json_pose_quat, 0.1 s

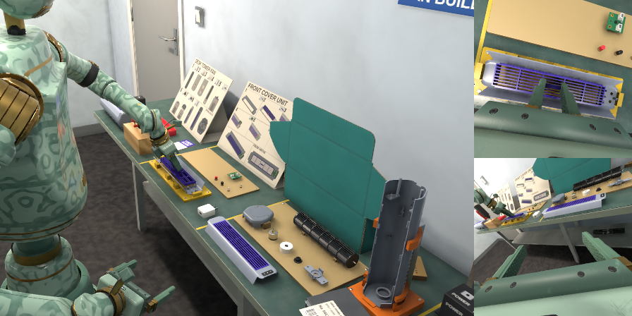R 295 -255 74, 66 71 -25, 68 -71 -20, 110. L 432 359 51, 40 12 -91, 29 -96 0, 29. Base. Camera 279 -1115 814, 22 87 -44, 97 -24 2
{"right": {"position": [0.295, -0.255, 0.074], "rotation": [0.300, -0.753, -0.239, -0.534], "gripper": 0.110}, "left": {"position": [0.432, 0.359, 0.051], "rotation": [0.031, -0.966, -0.143, -0.211], "gripper": 0.029}, "base": [0.000, 0.000, 0.000]}

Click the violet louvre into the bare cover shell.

{"left": {"position": [0.431, 0.359, 0.044], "gripper": 0.000}, "base": [0.000, 0.000, -0.001]}
